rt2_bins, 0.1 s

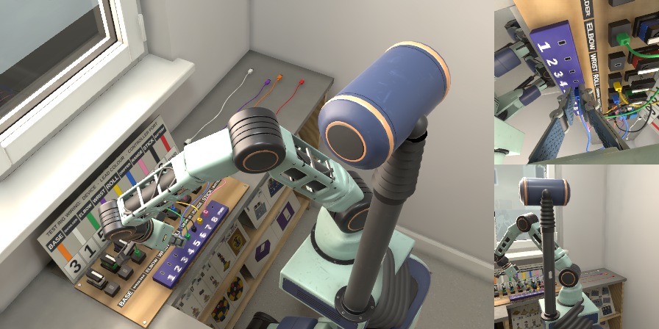R 367 229 74, -1 -51 -86, 99 12 -8, 11. Base. Camera -216 727 1187, 40 -54 -74, -81 -59 0

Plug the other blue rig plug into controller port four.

0 128 128 128 128 128 128 255 128 128 128
